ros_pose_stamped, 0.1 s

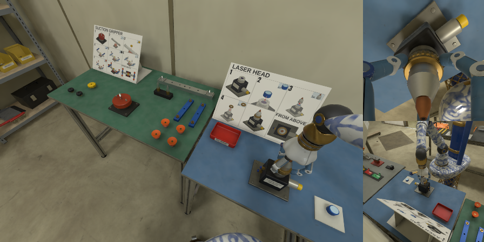R 442 163 124, -1 0 -100, -74 -67 0, 51, tips 0 -33 145, 29 16 145, -31 17 146. Base. Camera -8 210 668, 44 49 -75, 75 -66 0
pose: {position: {x: 0.4416, y: 0.1634, z: 0.1239}, orientation: {x: -0.914, y: 0.405, z: 0.003, w: 0.001}}
gripper: {position: 0.0514}
thumb: {thumb_x: 0.0000, thumb_y: -0.0331, thumb_z: 0.1452}
index: {index_x: 0.0288, index_y: 0.0165, index_z: 0.1454}
middle: {middle_x: -0.0305, middle_y: 0.0170, middle_z: 0.1456}
base: {forward: 0.0000, left: 0.0000, turn_left: 0.000}

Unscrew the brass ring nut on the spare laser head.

pose: {position: {x: 0.4410, y: 0.1627, z: 0.1248}, orientation: {x: -0.913, y: 0.407, z: 0.004, w: 0.001}}
gripper: {position: 0.0369}
thumb: {thumb_x: 0.0000, thumb_y: -0.0181, thumb_z: 0.1402}
index: {index_x: 0.0088, index_y: 0.0065, index_z: 0.1369}
middle: {middle_x: -0.0090, middle_y: 0.0070, middle_z: 0.1371}
base: {forward: 0.0001, left: 0.0002, turn_left: 0.000}
